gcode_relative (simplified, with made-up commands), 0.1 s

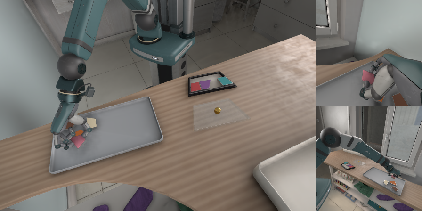R 703 211 44, 8 37 -93, 98 -18 1, 17, tips 17 24 107, 17 68 108, 6 44 68. Base. Camera 735 601 530, -46 -42 -78, -58 81 -9

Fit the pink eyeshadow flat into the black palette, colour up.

G91 G1 X-23.2 Y10.4 Z4.4 A0.1 B-0.1 C1.5 S13.5
